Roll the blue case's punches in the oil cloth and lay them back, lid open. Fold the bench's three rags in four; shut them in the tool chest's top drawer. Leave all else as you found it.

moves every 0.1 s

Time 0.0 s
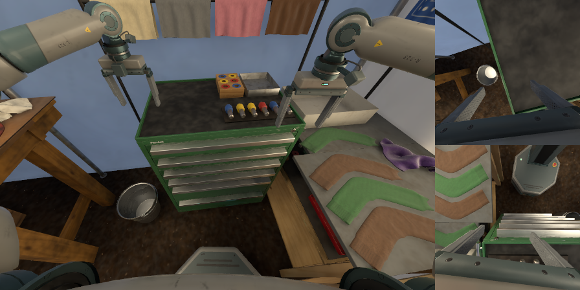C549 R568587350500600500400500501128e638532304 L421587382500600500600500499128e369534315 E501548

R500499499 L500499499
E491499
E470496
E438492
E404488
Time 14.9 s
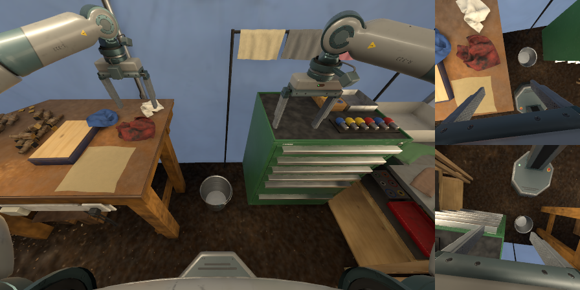C548 R566587351500600500400500499128e640532306 L418587380500600500600500501128e371534312 E500548

B500573501
B500574500
B500576501
B500577501
B500578501
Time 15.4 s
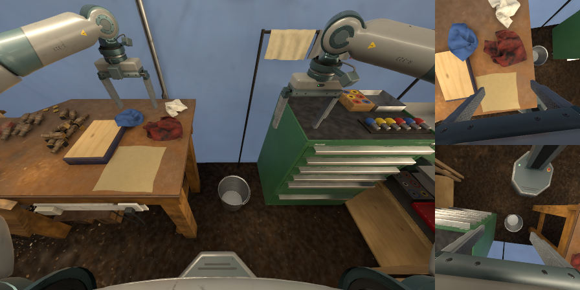C548 R566587351500600500400500499128e641532306 L418587380500600500600500501128e372534312 E500548

B500578500
B500578501
B500578501
B500578501
B500577500
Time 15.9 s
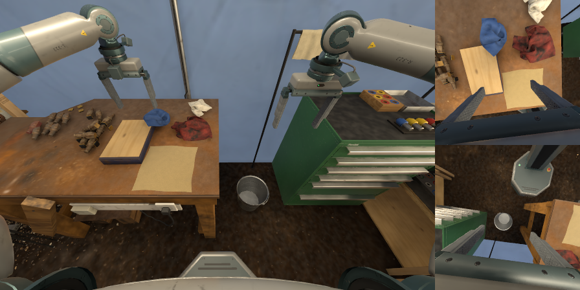C548 R566587351500600500400500499128e641532306 L418587380500600500600500501128e372534312 E500548

B499576501
B499574501
B500571501
B500569500
B500566501
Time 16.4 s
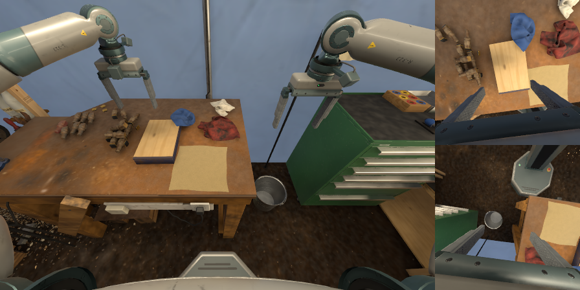C548 R566587351500600500400500499128e637532306 L418587380500600500600500501128e368534312 E500548

B500563500
B500560501
B500557500
B500553501
B500548500
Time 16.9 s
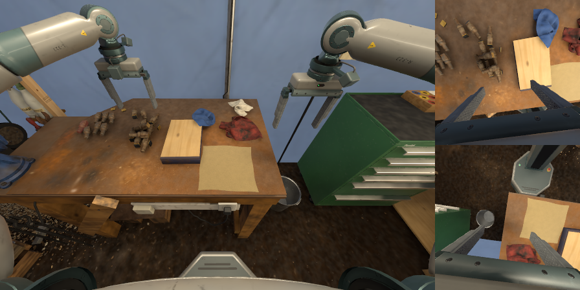C548 R566587351500600500400500499128e640532306 L418588380500600500600500501128e371534312 E500548

B500544501
B500540500
B500535500
B500530500
B500525501
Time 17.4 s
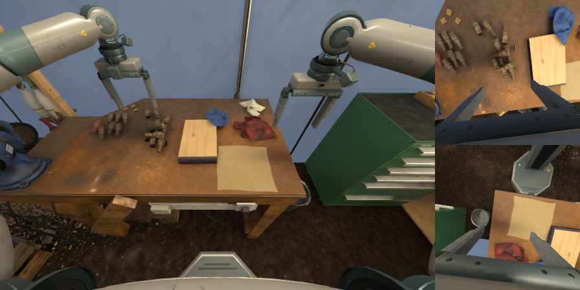C548 R566587351500600500400500499128e639532306 L418588380500600500600500501128e370534312 E500548

B500520500
B500515500
B500509500
B500504500
hold
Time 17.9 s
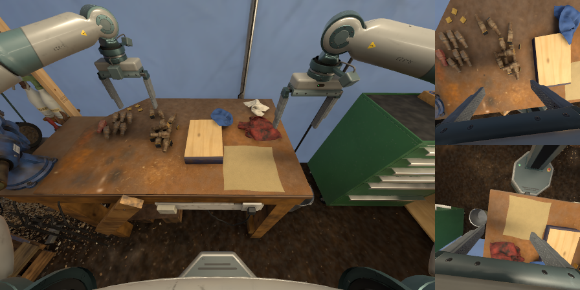C548 R566587351500600500400500499128e638532306 L418588380500600500600500501128e369534312 E500548

hold
hold
hold
hold
E495499
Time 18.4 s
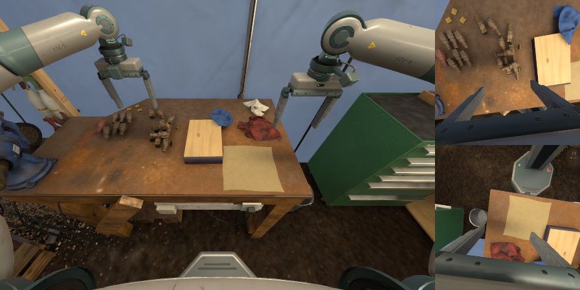C548 R566587351500600500400500499128e637532306 L418587380500600500600500501128e368534312 E500548

E478495
E450489
E418483
E387477
E362471
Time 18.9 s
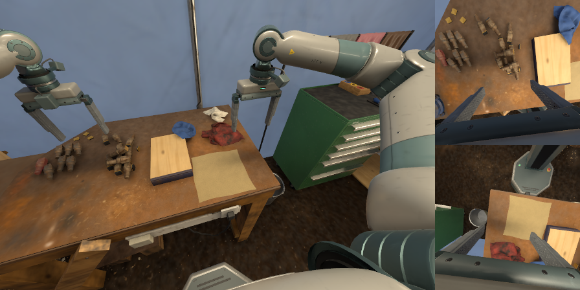C545 R530588364500600500404500472128e611533340 L380589351500600500596500528128e350536272 E484545

E345467
E336465
E337466
E348468
E368473
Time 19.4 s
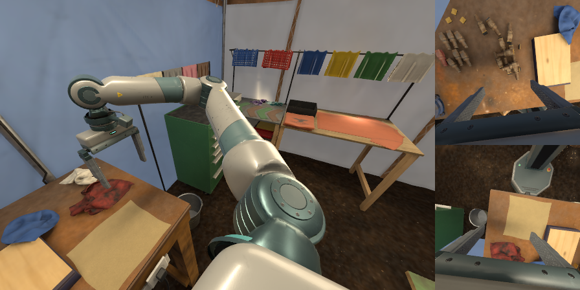C535 R421592342500600500456500410128e494537385 L329592223500600500544500590128e367539147 E437535

E395478
E428485
hold
hold
hold
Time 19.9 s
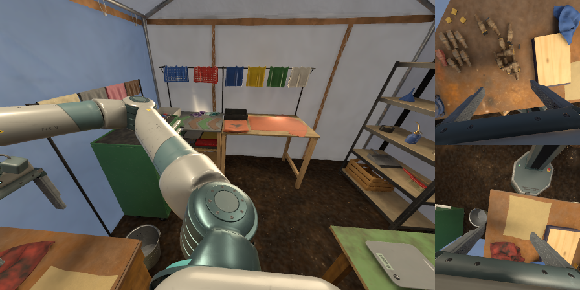C530 R384594303500600500493500400128e435539370 L344594158500600500507500600128e408541103 E414530

hold
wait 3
E503500
E514500
E532500
E555500
